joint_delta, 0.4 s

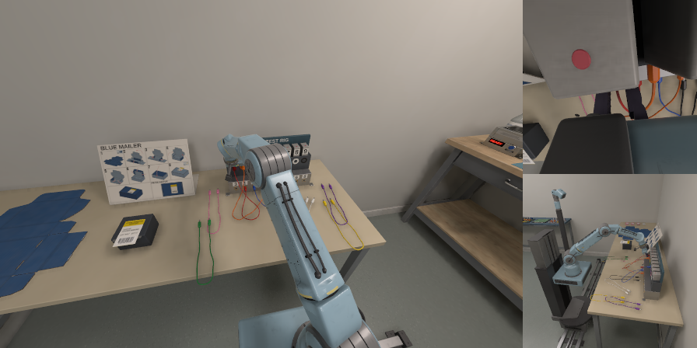R joints -16 49 2 65 -26 48 13, 759 191 152, 45 0 -89, 0 -100 -1, 18. Torso joints 470. Base. Camera 25 170 671, 78 -14 -61, -17 -99 0

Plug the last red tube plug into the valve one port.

R498488498512500500503508 B500500500
